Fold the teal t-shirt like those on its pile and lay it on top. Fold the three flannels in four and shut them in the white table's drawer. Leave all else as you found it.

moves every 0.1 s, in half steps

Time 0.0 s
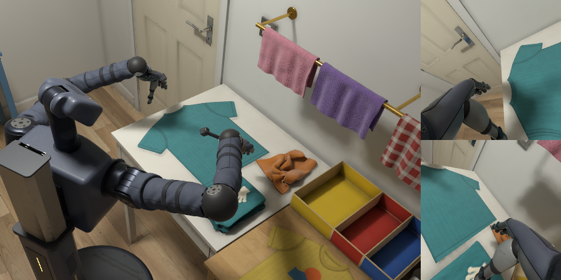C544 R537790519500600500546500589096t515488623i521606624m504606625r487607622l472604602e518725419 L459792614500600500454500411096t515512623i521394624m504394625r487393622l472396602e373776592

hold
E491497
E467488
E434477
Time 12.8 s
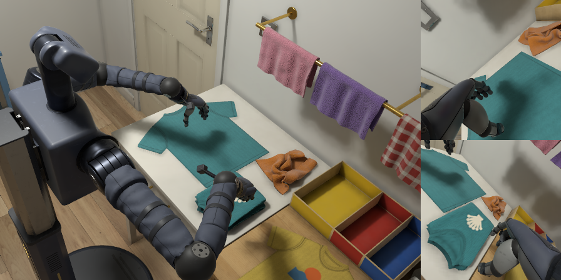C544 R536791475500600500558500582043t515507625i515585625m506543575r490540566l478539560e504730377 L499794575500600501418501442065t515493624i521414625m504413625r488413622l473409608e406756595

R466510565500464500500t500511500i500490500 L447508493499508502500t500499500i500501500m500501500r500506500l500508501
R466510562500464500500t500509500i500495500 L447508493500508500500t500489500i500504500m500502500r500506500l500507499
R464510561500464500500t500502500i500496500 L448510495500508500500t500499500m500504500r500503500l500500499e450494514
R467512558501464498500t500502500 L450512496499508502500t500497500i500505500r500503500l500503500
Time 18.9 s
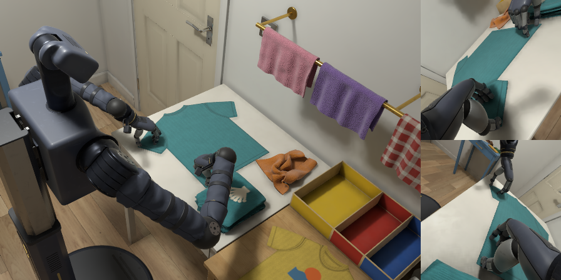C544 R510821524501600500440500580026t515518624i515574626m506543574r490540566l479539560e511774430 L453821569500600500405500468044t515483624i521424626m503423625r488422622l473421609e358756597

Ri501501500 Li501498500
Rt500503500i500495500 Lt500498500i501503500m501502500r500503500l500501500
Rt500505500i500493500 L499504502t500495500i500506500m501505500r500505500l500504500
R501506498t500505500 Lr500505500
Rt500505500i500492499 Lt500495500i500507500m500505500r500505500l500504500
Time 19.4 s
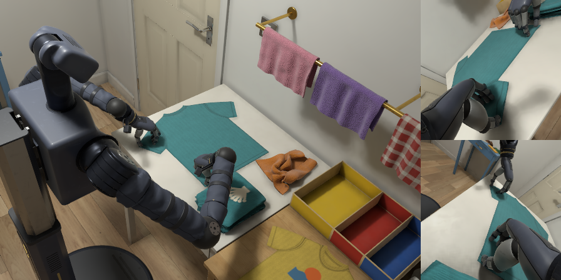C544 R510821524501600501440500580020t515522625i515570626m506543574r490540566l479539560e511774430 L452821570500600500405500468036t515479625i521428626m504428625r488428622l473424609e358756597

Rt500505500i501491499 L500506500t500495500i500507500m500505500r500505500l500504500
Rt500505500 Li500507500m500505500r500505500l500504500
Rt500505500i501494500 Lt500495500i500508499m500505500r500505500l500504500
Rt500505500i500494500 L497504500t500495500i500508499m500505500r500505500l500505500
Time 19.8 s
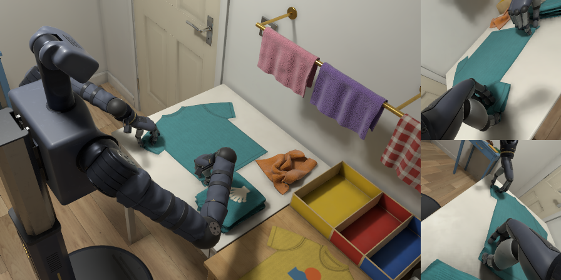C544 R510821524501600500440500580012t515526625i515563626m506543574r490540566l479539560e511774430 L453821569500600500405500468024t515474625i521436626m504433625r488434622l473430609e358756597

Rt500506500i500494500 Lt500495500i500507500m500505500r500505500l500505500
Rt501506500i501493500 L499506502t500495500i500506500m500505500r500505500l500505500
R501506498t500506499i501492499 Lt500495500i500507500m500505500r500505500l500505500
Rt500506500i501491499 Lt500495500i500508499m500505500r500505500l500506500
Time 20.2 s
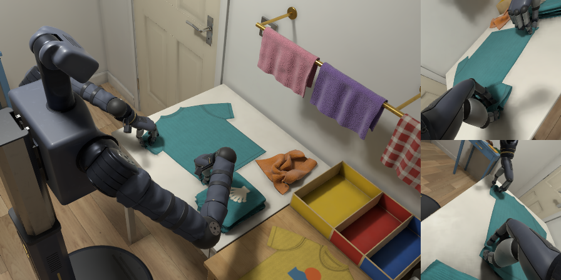C544 R510821524501600500440500580004t515532625i516558627m506543574r490540566l479539560e511774430 L453821569500600500405500468014t515469625i521442626m504439625r488440622l472435609e358756597

Rt500505500i501491499 Lt500494500i500508499m500505500r500505500l500506500
Rt500505500i500497499 Lt500494500i500508499m500505500r500505500l500506500
Rt500506499i500499499 Lt500494500i500507499m500505500r500506500l500506500
Rt500507499 Lt500494500m500505500r500506500l500506500
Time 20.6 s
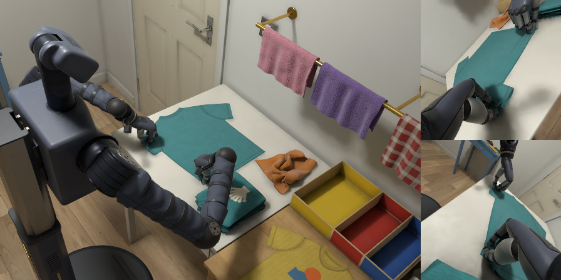C544 R510821524501600500440500580000t514536625i516556626m506543574r490540566l479539560e511774430 L453821569500600500405500468001t515463625i522449626m504445626r488447622l472444610e358756597

Rt501506498i501492498 Lt500492499i499505498m500506499r500506500l500506500
Rt502520492i504478491m500500498r500500498l500500498 Lt500496499i499503499m500506500r500505500l500506500
Rt504533484i507465481m500500497r500500497 Lm500506499
Rt506538479i509461475m500500497r500500497l501500497 Lt500495498m500502499
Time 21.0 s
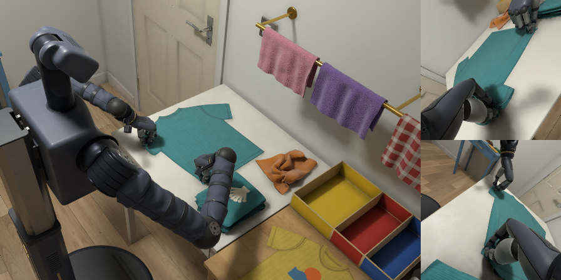C544 R510821524501600500440500580000t515538624i516553626m506543572r490540563l479539557e511774430 L453821569500600500405500468000t515464626i521449626m504449626r488453622l472451610e358756597

Ri508461476m500500497r500500497 Lt502482494i499509497m500503498
Rm500500497r500500497l501501497 Lt504468487i498516493m500507496
Rm500500497r500500497 Lt506456476i497523488m501511493
Rm500500497r500500497l500500498 Lm501510494
Rm500500497r500501497l500500498 Lm500510494
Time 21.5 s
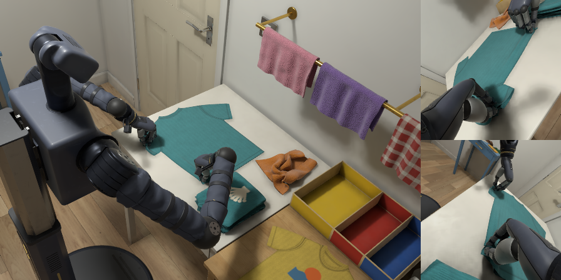C544 R510821524501600500440500580000t515539624i517554626m507544568r490540560l479540554e511774430 L452821569500600500405500468000t515461625i522449626m506449625r488453622l472451610e358756597

R501508498m500500497l500500498
Rm500500497r500501498l500501498
hold
R501506498m500501498r499501499l500501499 Lt506459477
Rl500501499
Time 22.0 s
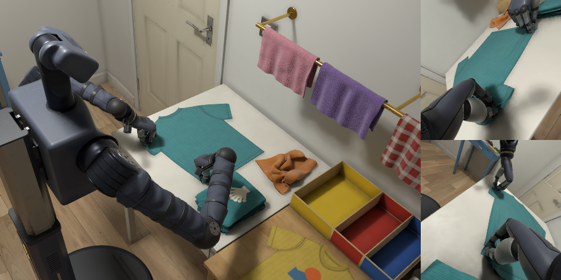C544 R510821524501600500440500580000t515539624i517554626m507545563r490542557l478541551e511774430 L452821569500600500405500468000t515460625i522449626m505449625r488453622l472451610e358756597

Rm500501499r499501499
Rr500501499
Rr500501499
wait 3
R501508498
hold
R501506498
hold
hold
R501498498 L502494504
R503490500499498502500 L505480507
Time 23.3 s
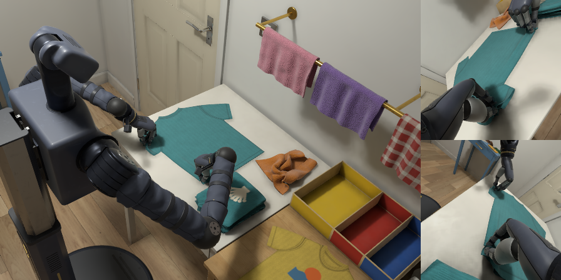C544 R510821524500600500440500580000t515539624i517554626m507545563r490543556l478542551e511774430 L453820570500600500405499468000t515460625i522448626m504449625r488453622l472451610e358756597

R504484501 L509472507
R505482504 L509470507
R505482504 L510470510
R506482505 L513470513
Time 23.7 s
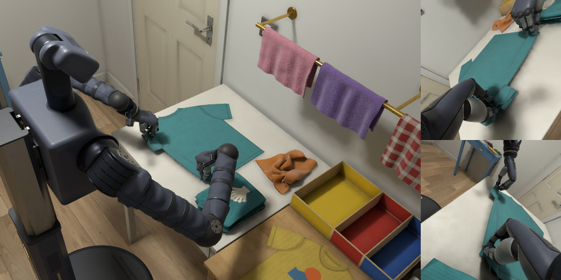C544 R511817525500600500439500579000t515539624i517554626m507545563r490543556l478542551e512773431 L455814572500600500405500468000t515460625i522448626m504449625r488453622l472451610e359754599

R506484505 L514474514
R508484506499500502500 L517476514
R509484507495500503500 L519476515499500502500
R511484509493500505500 L521474519496500505500
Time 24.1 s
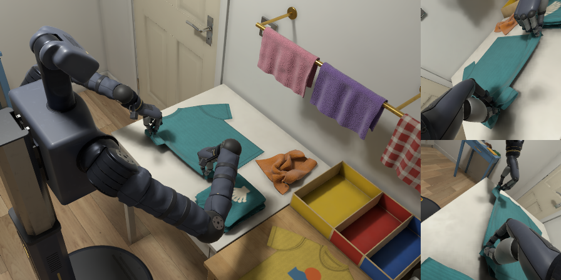C544 R512814526498600498439501579000t515539624i517554626m507545563r490543556l478542551e513771433 L459808575499600499405498468000t515460625i522448626m504449625r488453622l472451610e362752600

R513486510495500506500 L525474523496500505500
R514486511495500506500 L531474525496500505500
R516486512494500508500 L533476526495500506500
R514488514494500508500 L532478528495500506500
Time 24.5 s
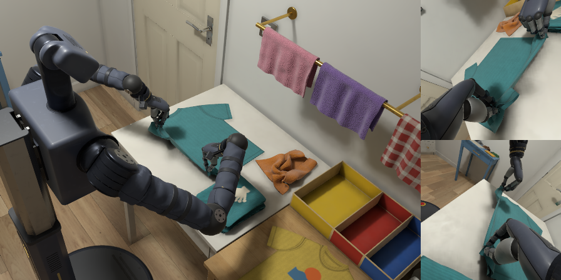C544 R515811529492600494439500579000t515539624i517554626m507545563r490543556l478542551e515770438 L465803580494600495406493468000t515460625i522448626m504449625r488453622l472451610e368750602

R514492514495500506500 L530484529496500505500
R516494512493500505500 L530490526496500505500
R514496514494500508500 L527496524496500505500
R514500514494500508500 L527500521496500505500e528494504
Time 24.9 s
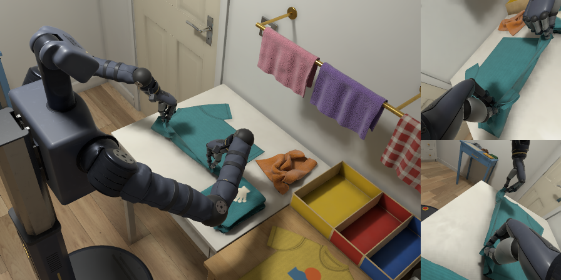C544 R518809531487599489439501579000t515539624i517554626m507545563r490543556l478542551e516768445 L471801586490599492406488468000t515460625i522448626m504449625r488453622l472451610e374749603

R516502512495500506500 L525502523496498505500
R514502511493500505500 L524502521496500505500
R516504512495500506500 L522506520498500503500
R514506511495500506500 L519508518498500503500
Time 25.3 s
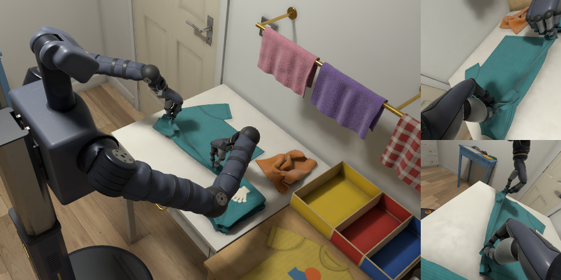C544 R521810534482597485439501579000t515539624i517554626m507545563r490543556l478542551e516766452 L476802590487599490406485468000t515460625i522448626m504449625r488453622l472451610e380749603

R509504507 L511508511
R503500502
hold
L498498499
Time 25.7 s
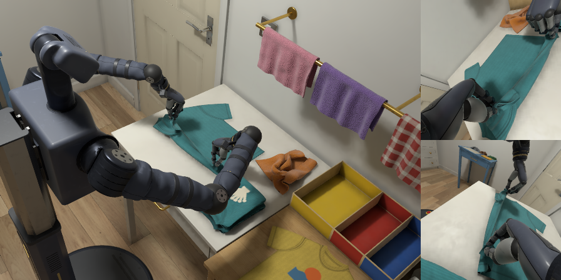C544 R522810535481597485439501579000t515539624i517554626m507545563r490543556l478542551e516765454 L477803591487598489407484468000t515460625i522448626m504449625r488453622l472451610e381749603

hold
R500502500499500502500
hold
hold
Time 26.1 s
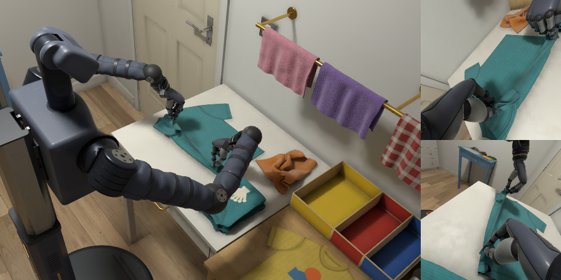C544 R522811535481597484439501579000t515539624i517554626m507545563r490543556l478542551e516765454 L477803591487599489407484468000t515460625i522448626m504449625r488453622l472451610e381749603

hold
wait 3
R508504506496500505500 L514510511496500505500
R514510514493500509500 L527518524493500509500
R518514516489500511500 L533524529491500511500
